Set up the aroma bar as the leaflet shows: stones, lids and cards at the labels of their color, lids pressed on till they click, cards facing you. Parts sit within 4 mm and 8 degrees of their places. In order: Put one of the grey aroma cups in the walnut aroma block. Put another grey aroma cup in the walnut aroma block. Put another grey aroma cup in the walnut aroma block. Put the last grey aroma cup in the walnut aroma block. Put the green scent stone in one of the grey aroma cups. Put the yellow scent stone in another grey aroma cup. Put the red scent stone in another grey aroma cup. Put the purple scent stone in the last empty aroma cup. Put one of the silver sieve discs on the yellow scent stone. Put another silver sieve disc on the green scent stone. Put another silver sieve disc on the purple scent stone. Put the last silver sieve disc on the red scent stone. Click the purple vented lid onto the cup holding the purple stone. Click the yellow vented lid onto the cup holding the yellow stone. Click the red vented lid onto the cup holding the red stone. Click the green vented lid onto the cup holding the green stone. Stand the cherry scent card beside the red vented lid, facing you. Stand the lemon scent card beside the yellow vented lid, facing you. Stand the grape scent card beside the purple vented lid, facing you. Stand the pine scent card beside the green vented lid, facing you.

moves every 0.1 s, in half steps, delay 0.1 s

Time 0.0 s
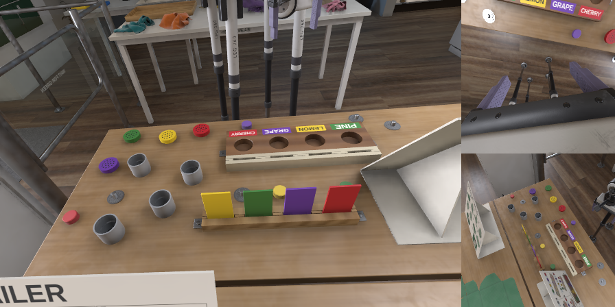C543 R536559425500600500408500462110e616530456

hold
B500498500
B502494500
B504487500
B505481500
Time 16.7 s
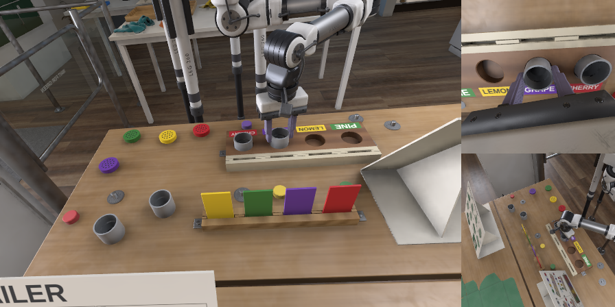C543 R522610378500600500401500484048e584547444

R500506500
R500504500
hold
hold
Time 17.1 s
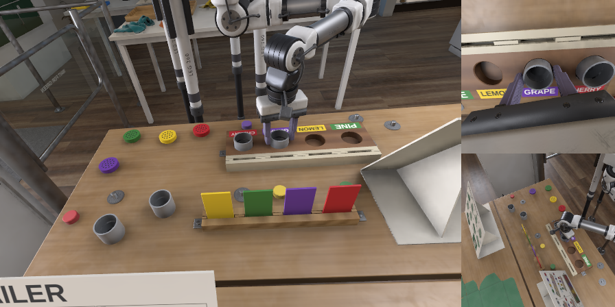C543 R522611378500600500401500484061e584548443

hold
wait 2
R496478499
R489454494
R468440481
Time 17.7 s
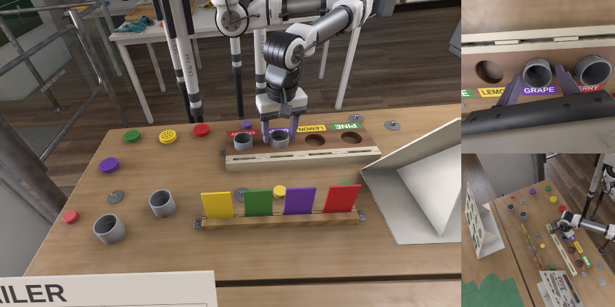C543 R521608377500600500401500484062e584547443

R448442469502500500510
R425458456
R414476448500502500500
R407492446
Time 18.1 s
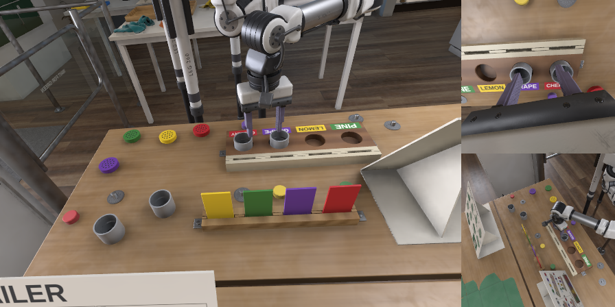C543 R508598370500600501401500484064e579540431

R407500444
R407504444
R407504446
R407504446
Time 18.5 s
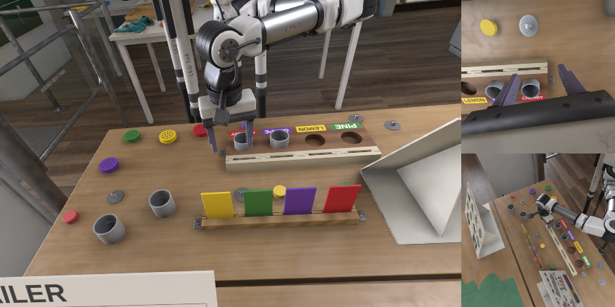C543 R488598358500600501401500485072e565539411

R407504444
R407504444
R407504444
R407504444
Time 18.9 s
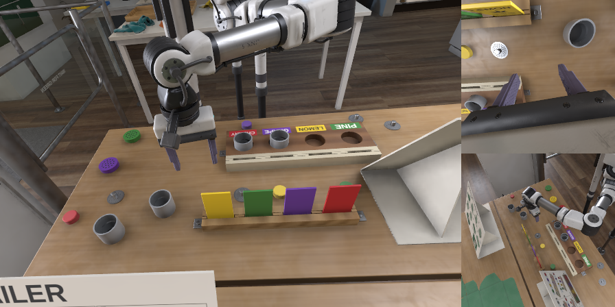C543 R468598346500600501401500485072e548539395

R407504444
R407504444
R409504445
R409506445
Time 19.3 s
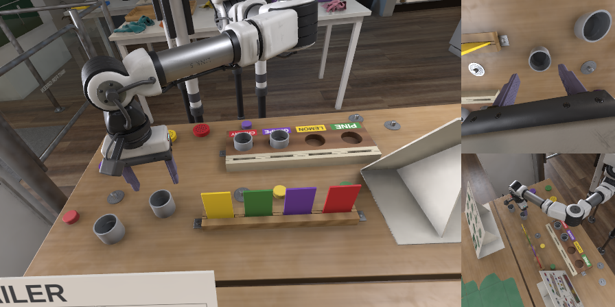C543 R450599335500600501401501484072e527541384

R409508445
R416514448
R427520454
R452526468
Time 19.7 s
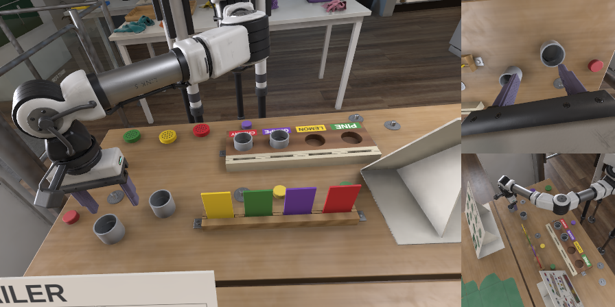C543 R429601323501600501401501484072e503543378

R474528482
R492518491
hold
hold
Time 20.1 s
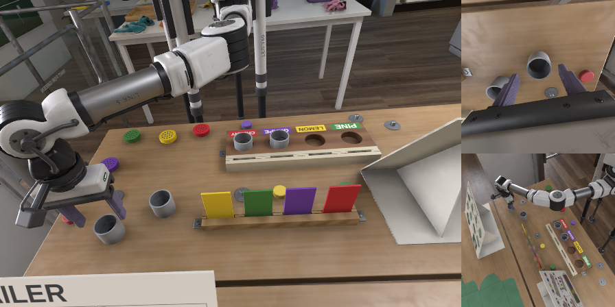C543 R423606320500600500401500485072e493547378

hold
R498518498
R498534498
R498540498
R500532498500500500462
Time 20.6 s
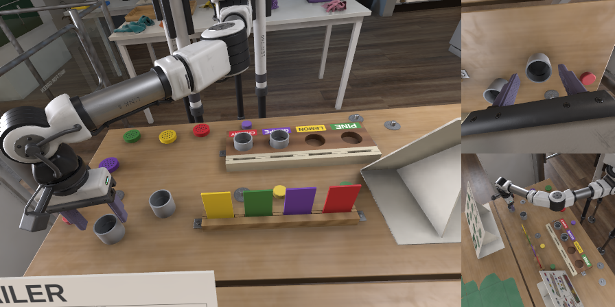C543 R423609320500600500401500485072e493549378

R500518500
R500508502
hold
hold
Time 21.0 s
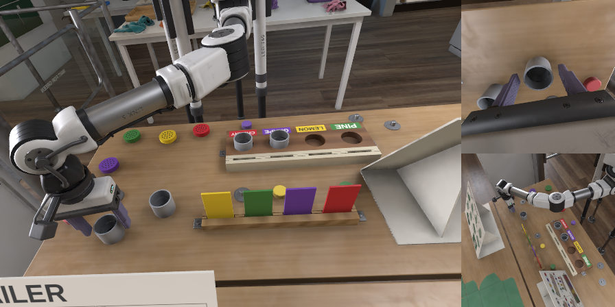C543 R423614320500600500401500485069e493551378

hold
hold
hold
hold
R502478502
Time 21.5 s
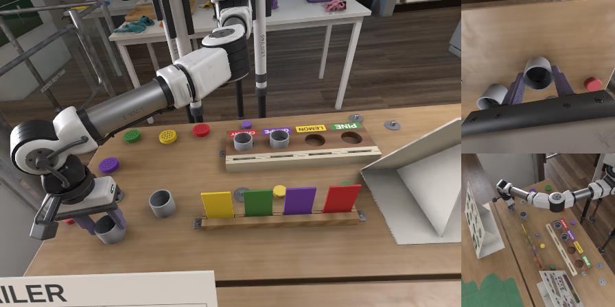C543 R423614320500600500401500485049e493551378

R509452505
R531432513
R553428523
R575442535
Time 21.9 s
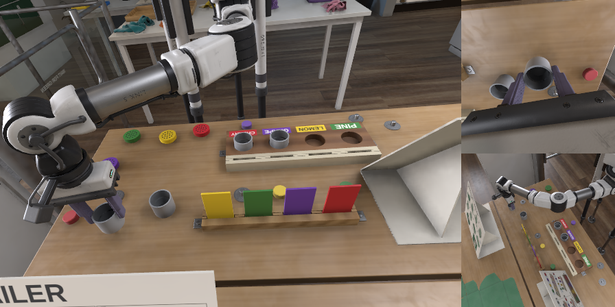C543 R427603322500600499401500485049e497546378

R589462543
R598482546
R602492547
R602496549
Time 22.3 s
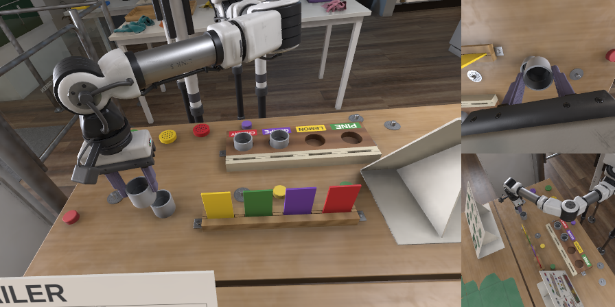C543 R447596330500600499401500485049e519540381

R600498549
R600498547
R602498547
R602498549
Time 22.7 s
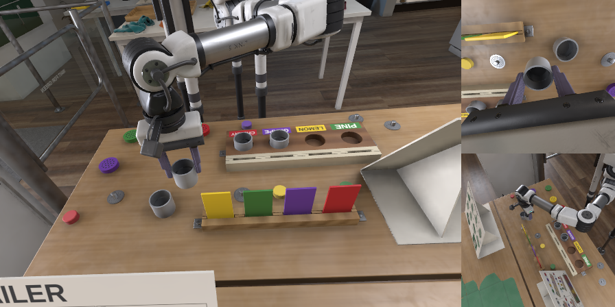C543 R465596339500600499401500485049e541538390

R600498549e587508564
R600498547e581510569
R602500547e577504576
R602498547
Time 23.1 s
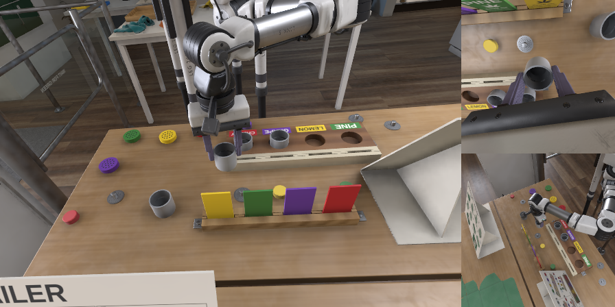C543 R487595350500600500401500485049e560539404

R600498547
R600498547
R600498547
R600498547
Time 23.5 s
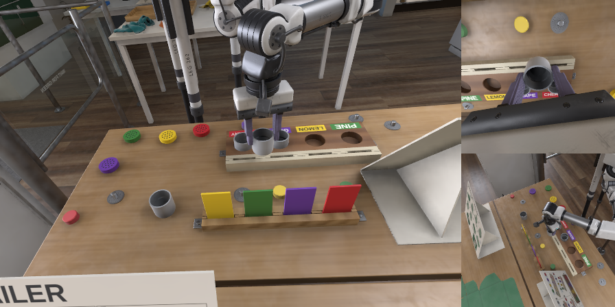C543 R511595361500600500401500485049e574540423

R598498548500502500500
R598502548
R596508546
R586524539
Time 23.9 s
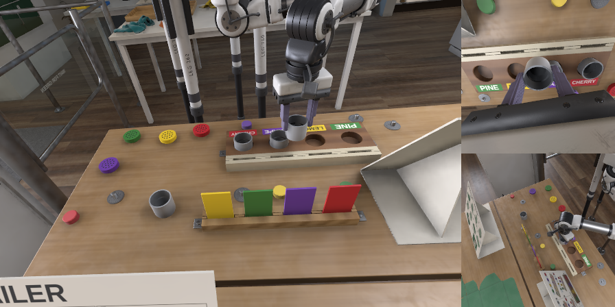C543 R533595371500600500401500486049e583542444

R571536532502500500500
R542540521
R518536509
R502522502
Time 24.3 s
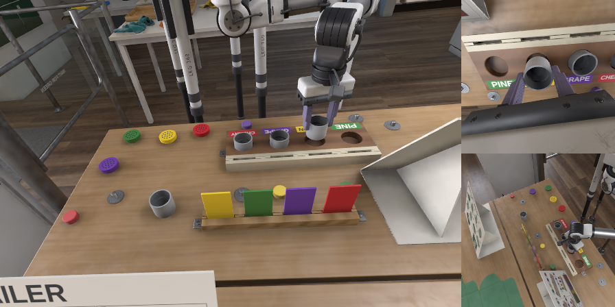C543 R545602377500600500401500486049e587546457

hold
hold
R500500500
hold
R500504500
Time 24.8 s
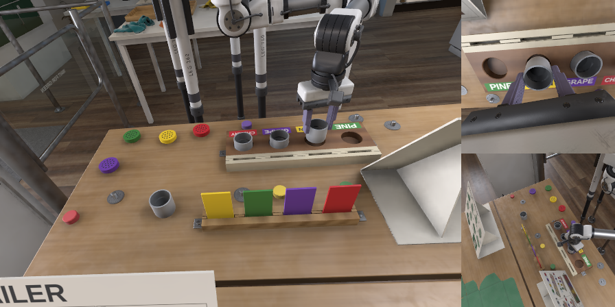C543 R545604377500600500401500486049e587548458

R500508502
R500510502
R500512500
R500512500
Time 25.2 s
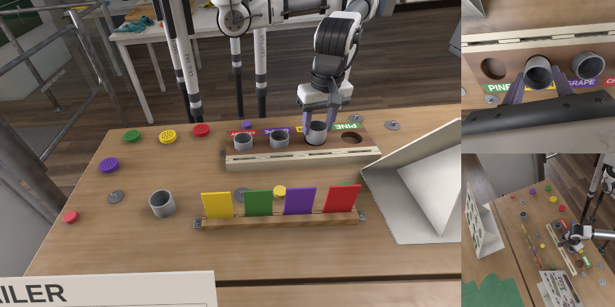C543 R546606377500600500401500486049e587548458

R500512500
R500510500
R500510500
R500510500
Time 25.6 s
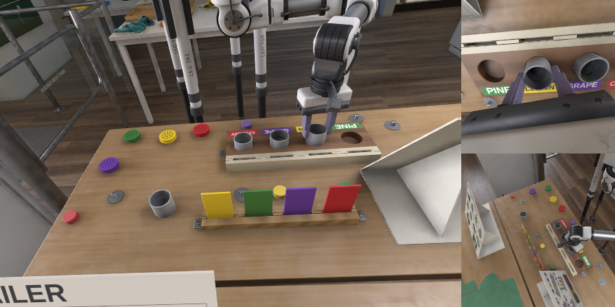C543 R546608377500600500401500486049e587550458

R500512500
R500512500
R500510500500500500513
R500506500
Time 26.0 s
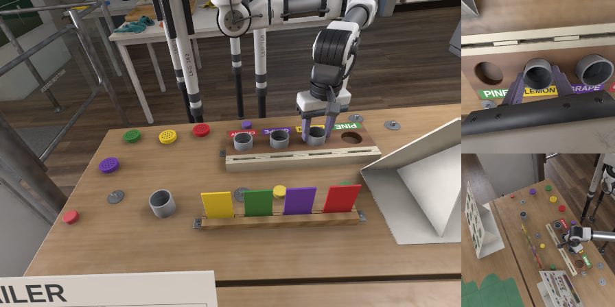C543 R545611377500600500401500486049e587551458

R500504500
hold
hold
hold
R496476499
